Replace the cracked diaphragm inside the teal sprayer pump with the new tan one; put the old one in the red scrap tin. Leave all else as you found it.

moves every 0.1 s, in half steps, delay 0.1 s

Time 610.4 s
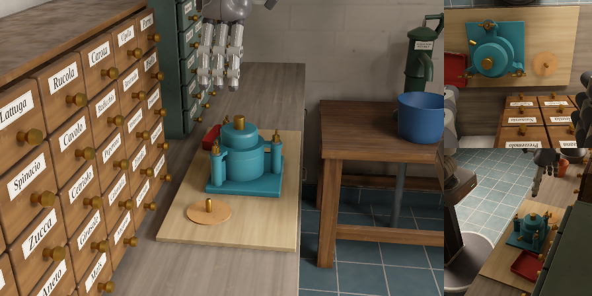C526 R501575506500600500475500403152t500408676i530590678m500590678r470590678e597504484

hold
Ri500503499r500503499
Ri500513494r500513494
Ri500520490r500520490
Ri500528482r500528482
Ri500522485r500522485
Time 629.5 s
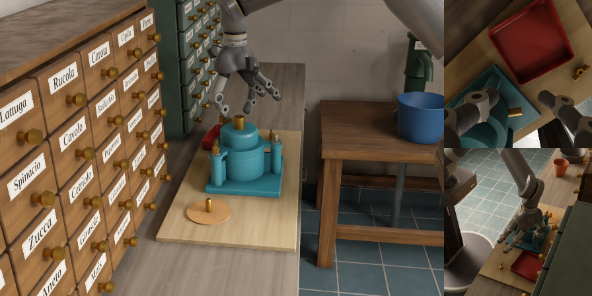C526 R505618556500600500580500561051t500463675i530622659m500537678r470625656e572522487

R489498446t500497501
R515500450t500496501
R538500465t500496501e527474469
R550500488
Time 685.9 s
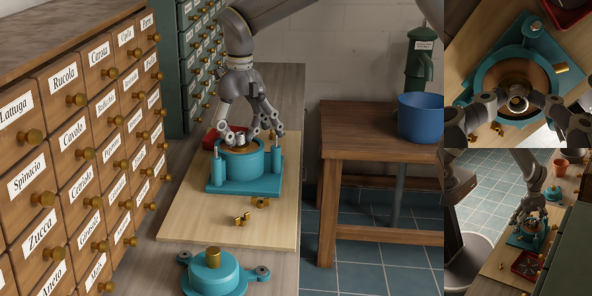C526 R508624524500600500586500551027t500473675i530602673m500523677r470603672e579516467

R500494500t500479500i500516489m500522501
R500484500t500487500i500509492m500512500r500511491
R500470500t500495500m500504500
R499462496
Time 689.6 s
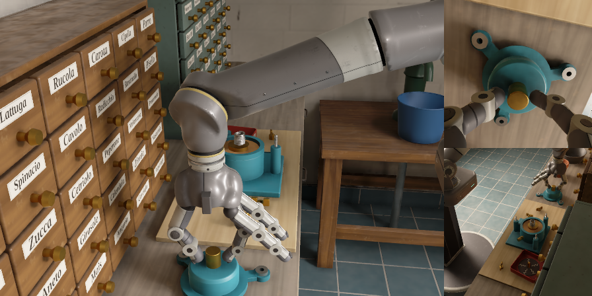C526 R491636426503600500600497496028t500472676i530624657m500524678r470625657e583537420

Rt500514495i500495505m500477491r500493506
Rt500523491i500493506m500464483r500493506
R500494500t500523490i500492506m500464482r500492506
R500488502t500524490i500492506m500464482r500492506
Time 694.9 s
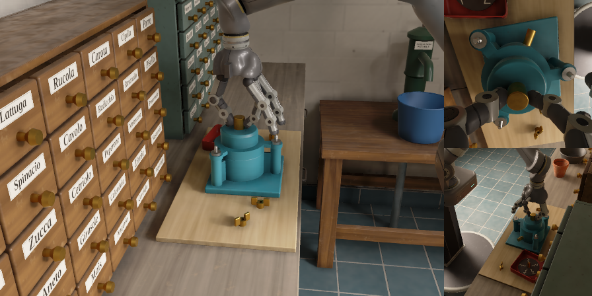C526 R507611523503600499592497462023t500475675i530595676m500521678r470595677e577520459

Rt500497500m500503500
R500500500t500496500m500504500
R500494500t500487500i500514492m500513500r500515492
R500486500t500481500i500521487m500519500r500519489
R500474500t500484500i500520487m500517500r500519489
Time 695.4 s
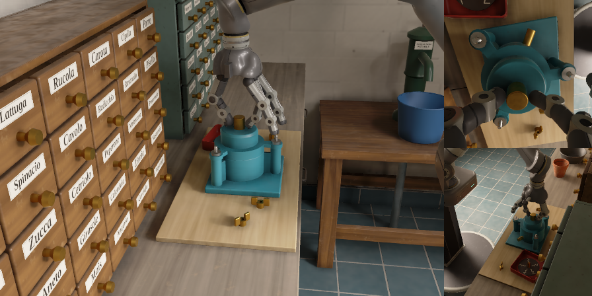C526 R507611523503600499592497462033t500470676i530598675m500527678r470597676e577519459

R500468498i500514490r500516489
R505470485t500496500i500510492r500512491
R510480465498498500500i500507494r500508493
R515502440498494500500
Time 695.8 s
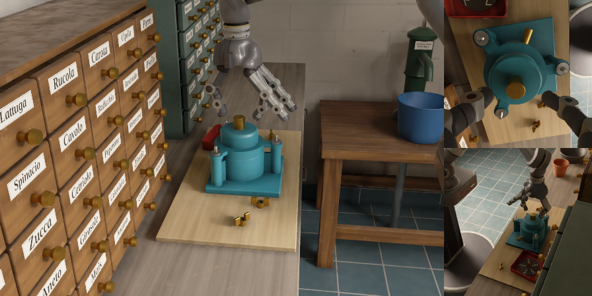C526 R508605522503600499592497462064t500455676i530620661m500543678r470620661e580517459

R520528420500492500500r500503497
R521546413500494500500r500504496
R521556416500494498500i500501499
R519566424500492498500
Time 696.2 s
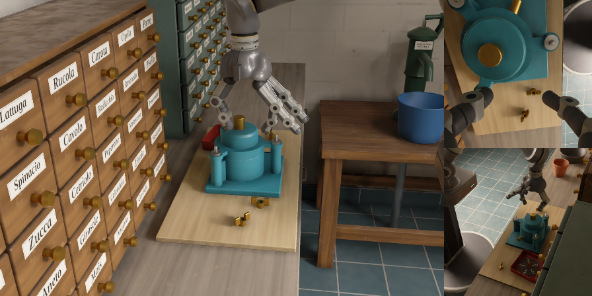C526 R512610506503600499594497467065t500455676i530624657m500543678r470621660e587514451

R518574430500492500500
R515580442498494500500r500505496
R512582454498494500500
R508572471500494500500
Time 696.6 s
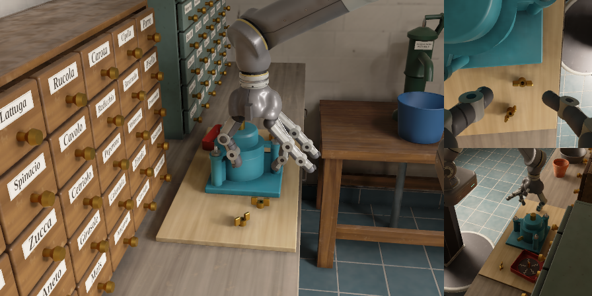C526 R516629489504600499596496472065t500455676i530625657m500543678r470623658e588518441

R505552487500496500500r500501499
R503526497
hold
R500500500
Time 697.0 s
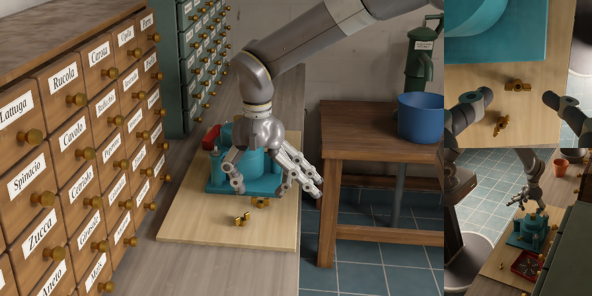C526 R517638486504600499597496475065t500455676i530625657m500543678r470625656e586520439

hold
R500502500t500504500m500496500
R502516500t500512500m500488500
R502532500
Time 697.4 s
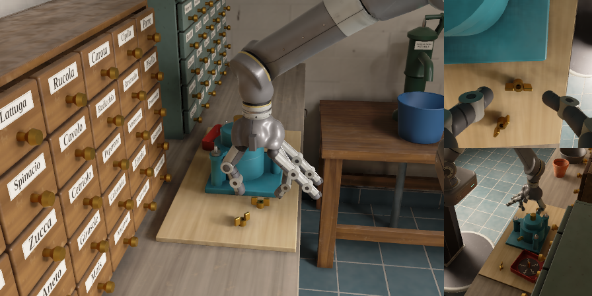C526 R517638486504600499597496475065t500455676i530625657m500543678r470625656e586520439

R502532500t500512500m500488500
R502520500t500503499i500499501m500495499r500499501
Rt500511497i500494505m500483495r500495504
Rt500519494i500493506m500472490r500493506
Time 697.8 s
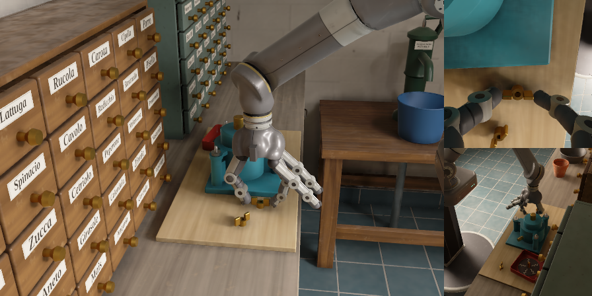C526 R517645486504600499597496475040t500467675i530624657m500530677r470625657e583523439

R498500500t500521493i500492506m500471489r500493506
Rt500520494i500492506r500492506
R500494500i500492506m500473490r500492506
R500488500t500518495i500492505m500474491r500492506
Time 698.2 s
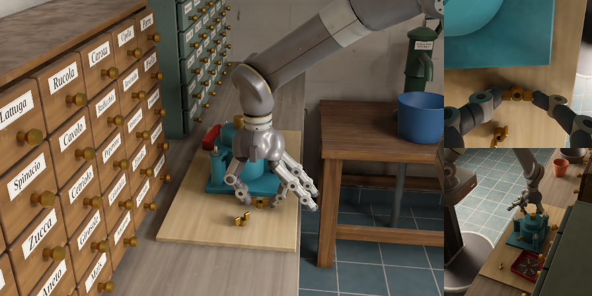C526 R517645486504600499597496475036t500468675i530616664m500527677r470617663e583523439

R500482500i500492505m500475492r500492505
R500476502t500517495i500492505m500476492r500492505
R495464505t500516496i500492505r500492505
R487452512t500514496i500492505m500477492r500492505
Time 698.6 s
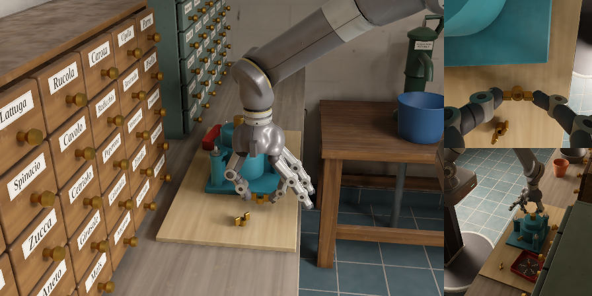C526 R517641486504600499597496475036t500469675i530607670m500528677r470607670e585521439

R475438521i500492504m500478493r500493504
R462428531t500513496i500494503m500479493r500496502
R454424539i500496502m500480494
R452428543t500512497i500497501m500481494r500499500
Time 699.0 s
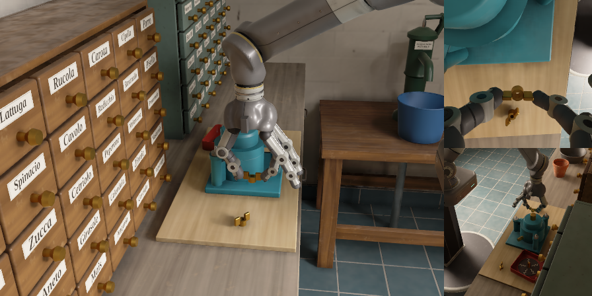C526 R512628490504600499597496475036t500469675i530598675m500528677r470599675e586519443

R447434546r500498500
R443442547r500498501
R447462544r500497501
R457484538
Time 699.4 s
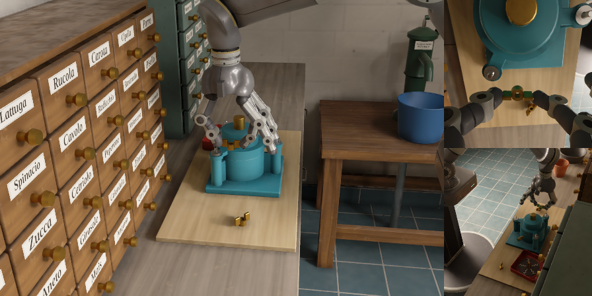C526 R498611502504600499597496474036t500469675i530594676m500528677r470597675e577522452

R470506524
R485522513t500512497m500482495
R495518505
hold
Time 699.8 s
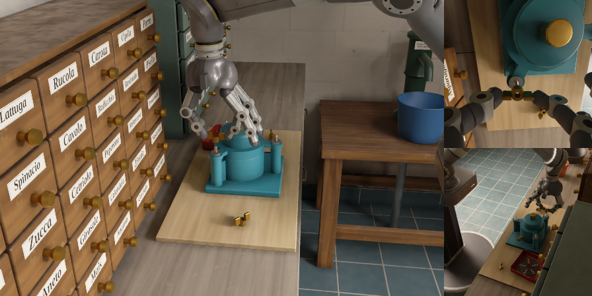C526 R493613506504600499597495475036t500469675i530594676m500528677r470595676e572526455

hold
Rt500511497m500483495
Rt500510497m500484495
R500508498
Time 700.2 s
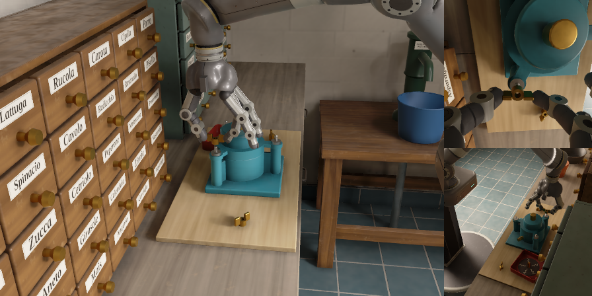C526 R493613506504600499597496475036t500469675i530594676m500528677r470595676e572525455

R500516498
R500518500
R500514500
R500510500
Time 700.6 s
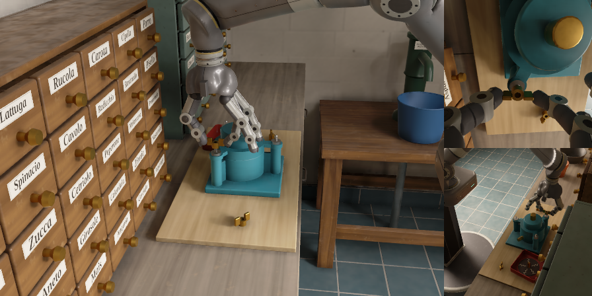C526 R493616506504600499597496475036t500469675i530594676m500528677r470595676e571526455

R500510500500506500500
R502506500502546500500
R500502500504580499500
R500502500502558498500
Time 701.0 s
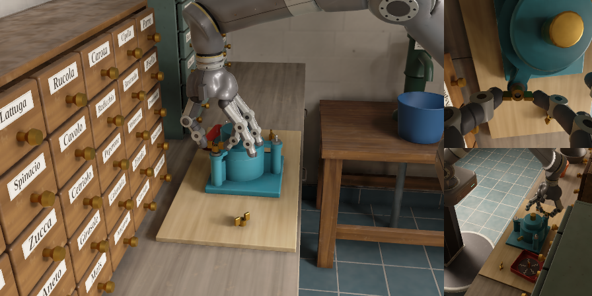C526 R493618506503600499592496461036t500469675i530594676m500528677r470595676e570528453

R500502500500522500500
Rt500512497m500482495
hold
Rt500509498m500487496
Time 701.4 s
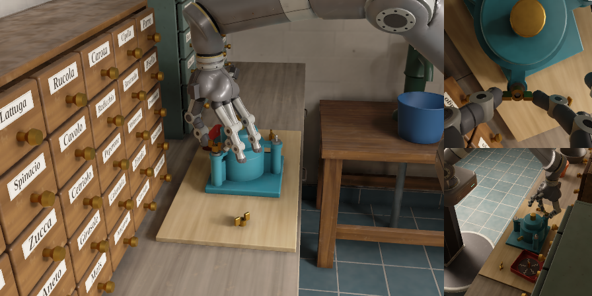C526 R493618506504600499578497438038t500467675i530594676m500529677r470595676e569531450

Rt500503499m500495499
Rt500499500m500501500
Rt500498500m500502500
Rt500497500m500503500
Rt500496500m500504500
Rt500487500i500514493m500512500r500514492
Rt500489500i500517491r500520489
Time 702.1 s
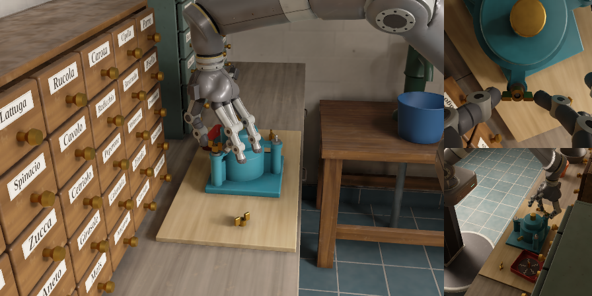C526 R493618506504600499578496438048t500463675i530597675m500534678r470597675e569531450

Ri500517490m500509500r500520488
Ri500516489r500517488
R503500503i500514490r500511491
R519496508500500502500i500511492r500508493
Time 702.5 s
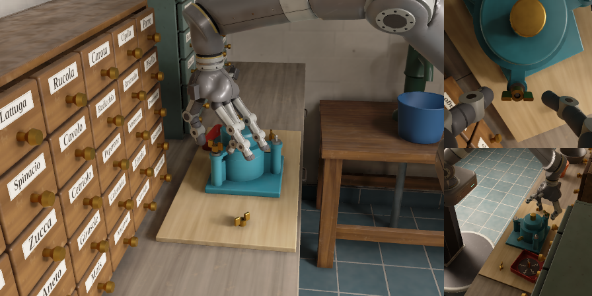C526 R493618506504600499578496438064t500455675i530616664m500543677r470618662e569531450

R537492510501500504500
R552492495501500504500i500502498r500503498
R558498478501500504500m500501501
R549500464i500502498
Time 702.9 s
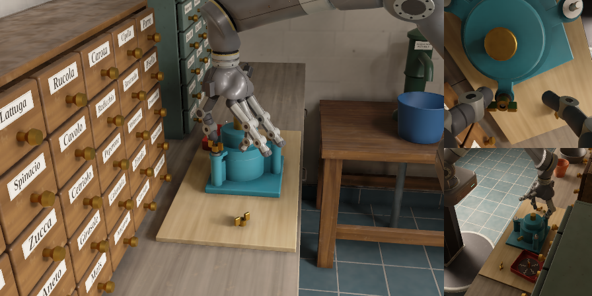C526 R503617505500600499578500438065t500455675i530622659m500543678r470626656e578523446

R532500456i500503497
R505500452
R482502453
R462502469t500500501
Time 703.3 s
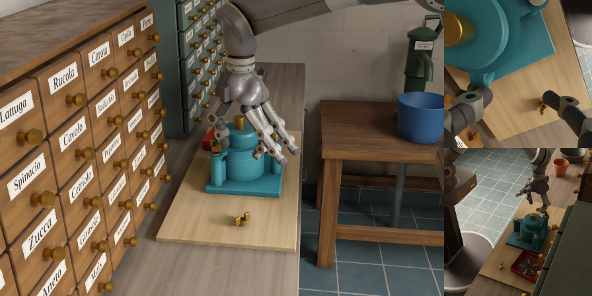C526 R506617497499600500578500438066t500454675i530622659m500544678r470625657e583521441

R451502489
R453502516
R467502538
R491500549
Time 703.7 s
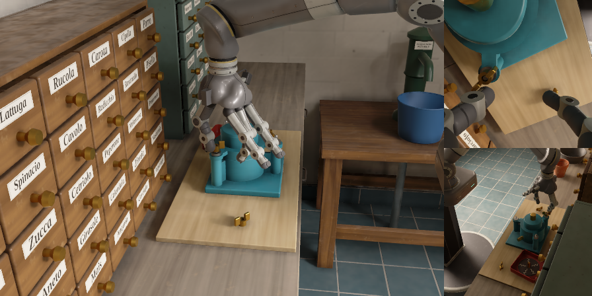C526 R497618496500600500578500438064t500456676i530622659m500544678r470625657e578526441

R515500551t500497500
R537498535t500497500
R550500513t500498500
R546500486
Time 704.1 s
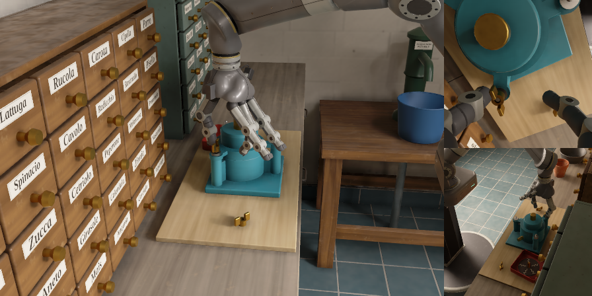C526 R501618504500600499578500438068t500452676i530622659m500544678r470625657e576525446

R534500465
R510500453t500503500
R485500449t500504500
R460502460t500504500
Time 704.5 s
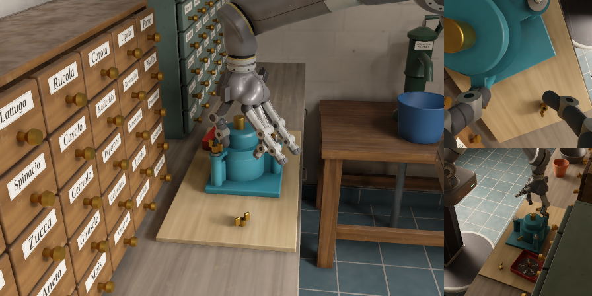C526 R507617498499600500578500437068t500453676i530622659m500544678r470625657e583521441

R449504482
R454502514
R465500537500498500500t500499500
R490500547t500497500
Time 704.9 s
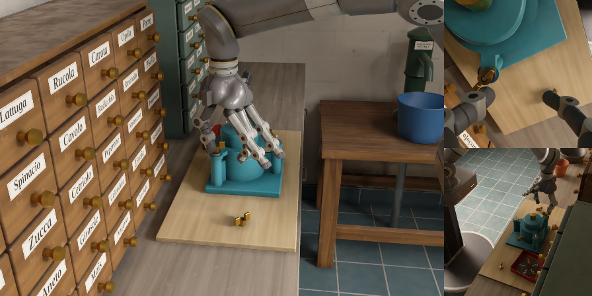C526 R497618497501600500578500438063t500457676i530622659m500544678r470625657e576527443

R514500548
R535500536
R549500517t500498499
R548500488
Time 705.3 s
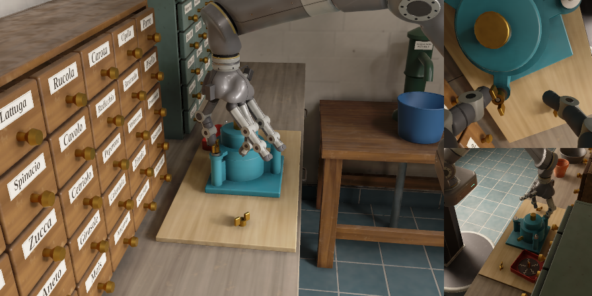C526 R501618504500600500579500438068t500453676i530622659m500544678r470625657e576526445

R536500465t500501499
R510500453t500503500
R487500450t500504500
R462502459t500504500
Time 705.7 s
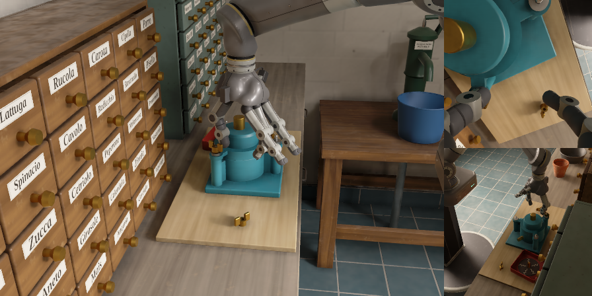C526 R507618498500600500578500437068t500453675i530622659m500544678r470625657e583522441

R449502481
R452502512
R464502535
R488500546
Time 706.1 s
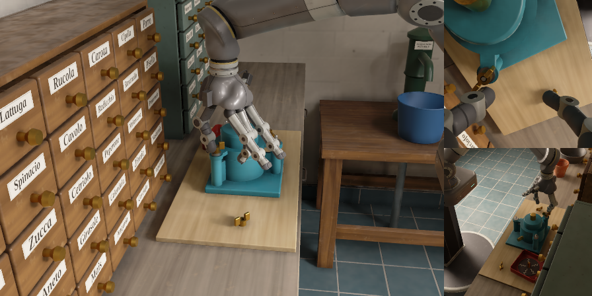C526 R497618497501600500578500438063t500457675i530622659m500544678r470625657e576527442

R512500550t500497501
R535498538t500496501
R549500519
R547500490
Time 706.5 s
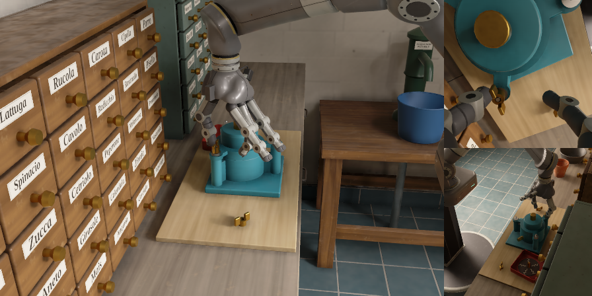C526 R501618504500600500579500438068t500453676i530622659m500544678r470625657e576526445

R536500467
R518500465t500503500e524486483
R502500472
R496500483t500504500
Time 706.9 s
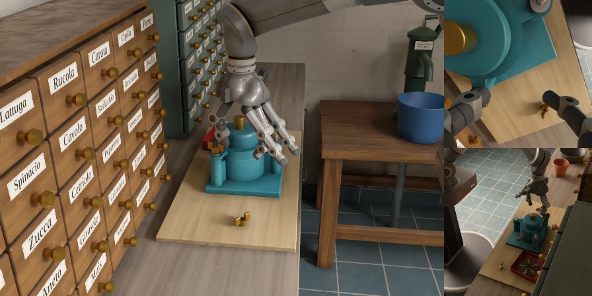C526 R508618499500600500578500437069t500452676i530622659m500544678r470625657e583521441

Rt500504500
hold
Rt500504499
R498500498
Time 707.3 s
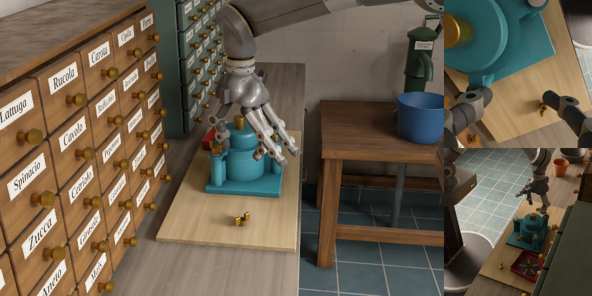C526 R507618498500600500578500437067t500454676i530622659m500544678r470625657e583521441

R501496506
R503490513
R501478513t500500499
R501466504500498500500t500499500
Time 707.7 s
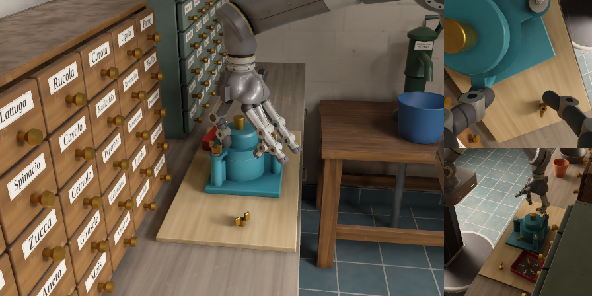C526 R508616500500600500578500438064t500456675i530622659m500544678r470625657e583520442

R500462492500484500500t500498501
R498466481500470500500t500498501
R498482473500466498500
R498502463500466498500
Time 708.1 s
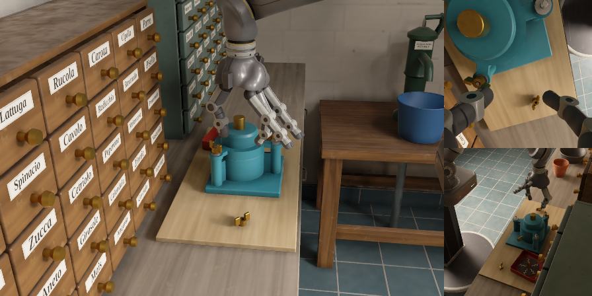C526 R507609497500600500587500451066t500455676i530622659m500544678r470625657e587517444

R497516458498464500500
R498520463498464500500
R499524467500466498500
R500526465500466498500
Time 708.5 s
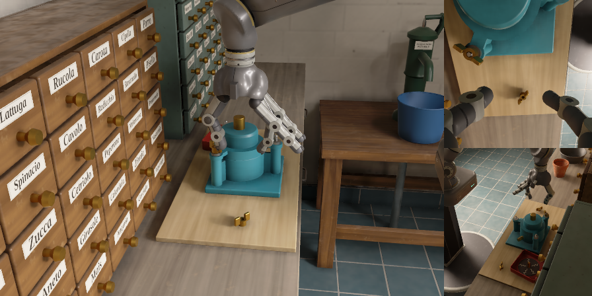C526 R507613488501600500598499479066t500454676i530622659m500544678r470625657e589515443

R498528465500466500500
R499528469500466500500
R498530471498466500500
R498530471498466498500
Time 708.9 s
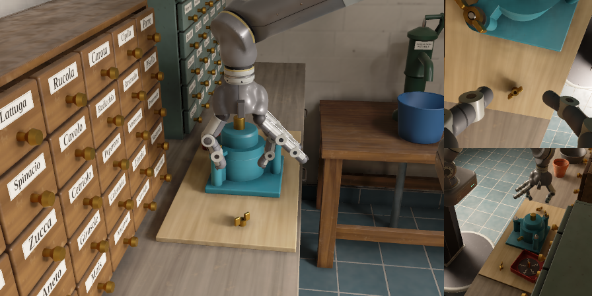C526 R507619482502600500600498503066t500454676i530622659m500544678r470625657e590515443

R498532471500466498500
R498532471500464500500
R500534473500464500500
R499534475500466500500
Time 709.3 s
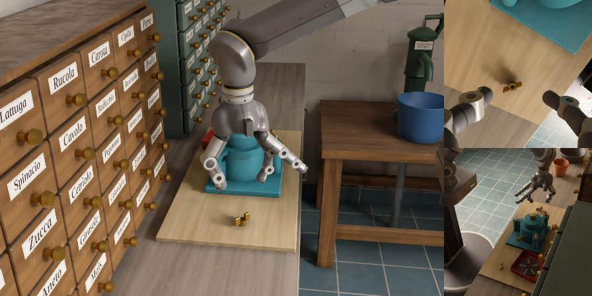C526 R506626475503600501595497531066t500454676i530622659m500544678r470625657e588516442

R499536475500466500500
R499536477500466500500
R500536484500468500500
R500534490500472500500
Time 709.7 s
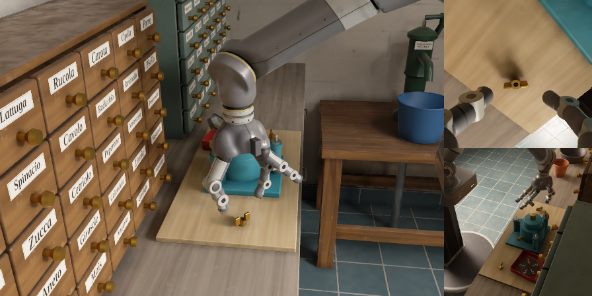C526 R506635470503600502584496555066t500454676i530622659m500544678r470625657e587518442

R501520494500482500500
hold
hold
hold
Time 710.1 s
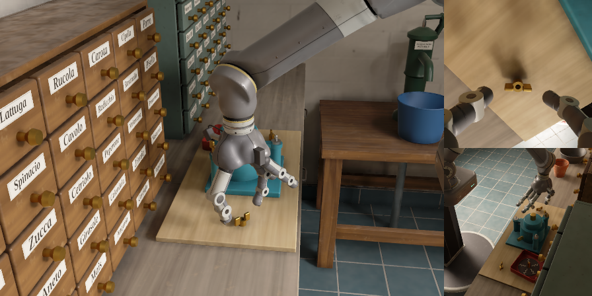C526 R506638469503600503577496564066t500454676i530622659m500544678r470625657e585519442

R498518502500502500500t500504500i500503498m500495500
R498534502t500512500m500488500
R500532502t500512500m500488500
R502518500t500512500m500488500
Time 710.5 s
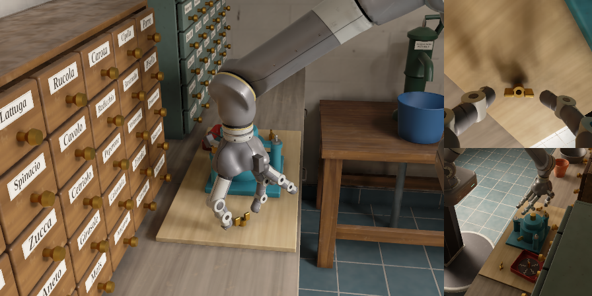C526 R506643469503600503578496563054t500460676i530624658m500537679r470625657e583521441

R502508500t500507498i500499501m500490497r500499501
Rt500503500i500501500m500496500r500499500
Rt500505499i500499501m500493498r500499501
Rt500510498i500494505m500486497r500496504
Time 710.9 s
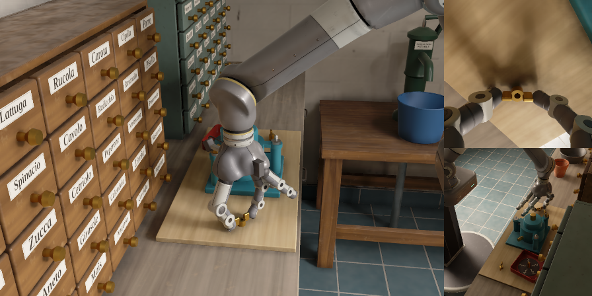C526 R506645469503600503578496563039t500467676i530625657m500530678r470623658e582522441

R500496500t500515496i500491507m500478493r500494505
R500490500t500514496i500492507m500480493r500491507
R500482500t500513496i500495504m500482494r500492506
R500474500t500511497i500497502m500484495r500492506
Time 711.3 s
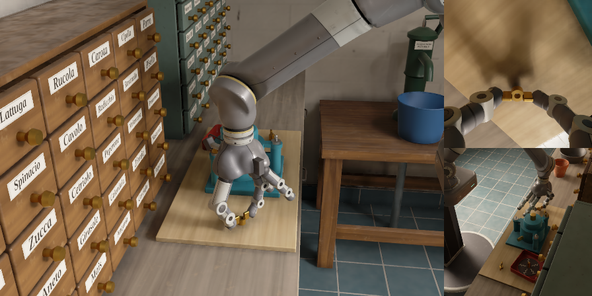C526 R506643469503600502578496563036t500468676i530613667m500528678r470616665e583521441

R499460504500502500500t500509497i500496502m500486496r500492505
R498444510t500509498i500497502m500487497r500492505
R499426522t500508498i500496503m500488497
R498414536500502500500i500494504r500494503
